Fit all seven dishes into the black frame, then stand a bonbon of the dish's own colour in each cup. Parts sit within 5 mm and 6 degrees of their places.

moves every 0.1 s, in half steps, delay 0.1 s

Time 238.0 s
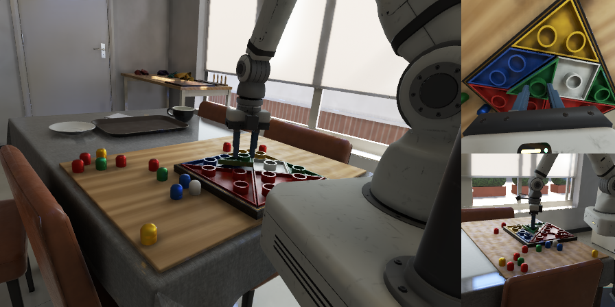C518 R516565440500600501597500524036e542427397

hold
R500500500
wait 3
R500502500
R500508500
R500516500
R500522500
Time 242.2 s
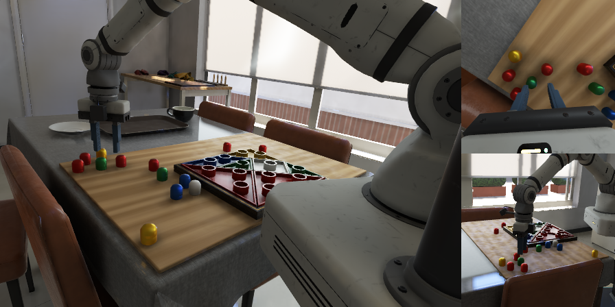C518 R425564427500600501600500499039e497461386

R487504499
R497508501
R500512500
hold
hold
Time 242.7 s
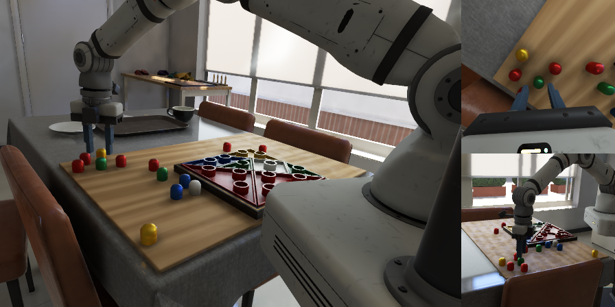C518 R422565427500600501600500499039e495465386

hold
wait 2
R502508501
R503516499500502500500
R503526499
R501530498
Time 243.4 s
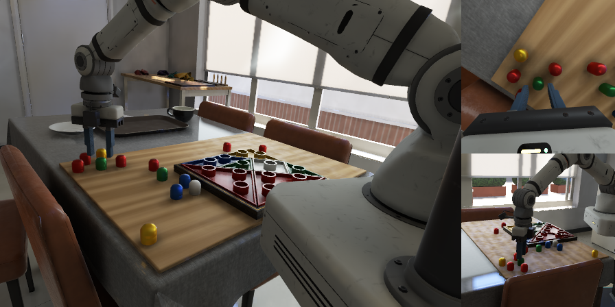C518 R423568427500600501600500498039e495466386

R500526500
R500516500
R500508500
hold
hold
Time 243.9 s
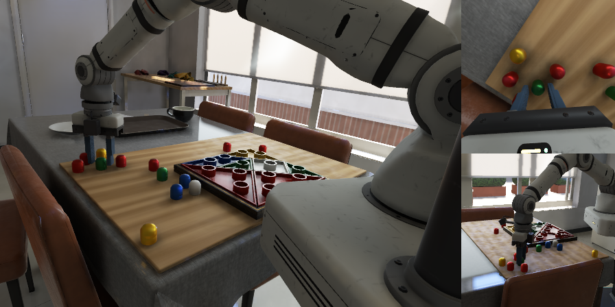C518 R423573426500600501600500498039e494469387

R500498500500500500484
hold
hold
hold
hold
hold
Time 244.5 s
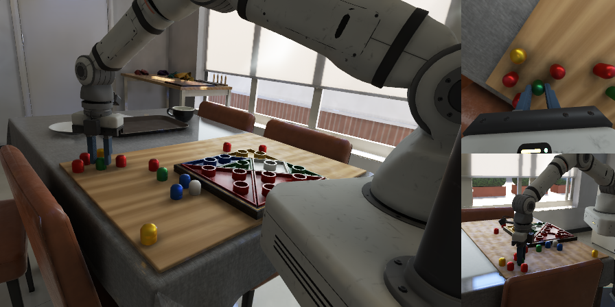C518 R422573427500600501600500498025e494469387

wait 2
R501486498
R504470500
R521446502
R540434507
R569446510
R592472512
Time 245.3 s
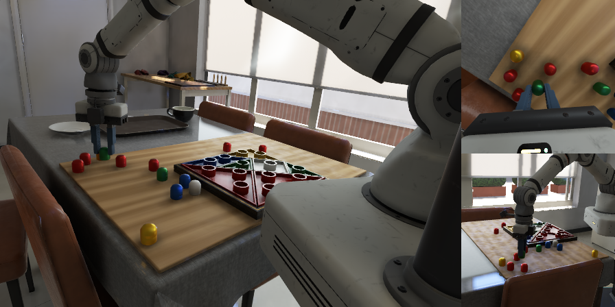C518 R426563427499600501600501498025e498460386

R610492515
R616496516
R616498516
R616498516
R616500516
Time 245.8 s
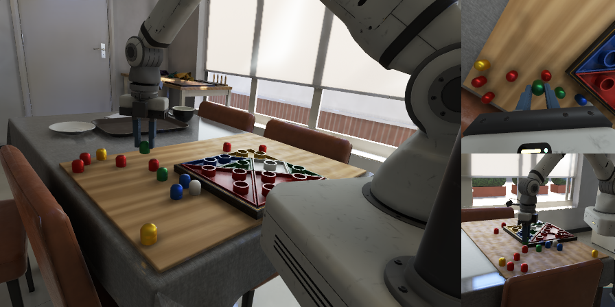C518 R453560431499600501600501498025e512443388

R616500516
R616500516
R616500516
R616500516
R614498515
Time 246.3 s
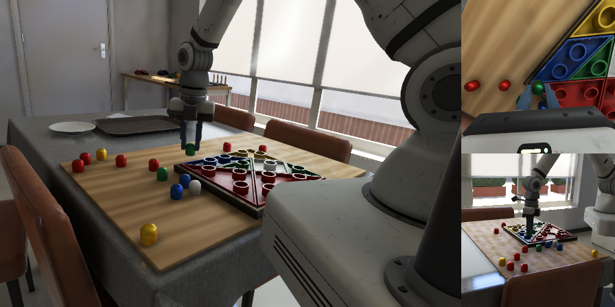C518 R483560435499600501600501498025e526432391

R614498517
R610500515
R592500512
R569500510
R541502505
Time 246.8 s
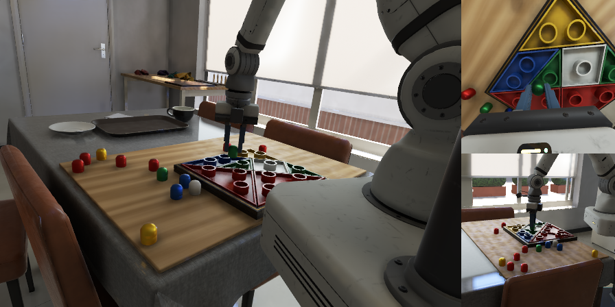C518 R510560439499600501600501498025e541426394

R518506503
R506512500
R500516500
hold
hold
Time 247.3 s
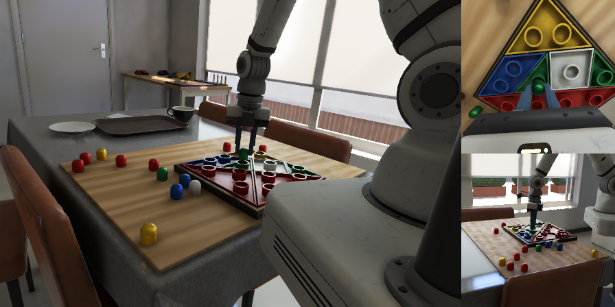C518 R516563440500600501600500498025e543426396

hold
hold
R500500500
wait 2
R502504501
R502508501
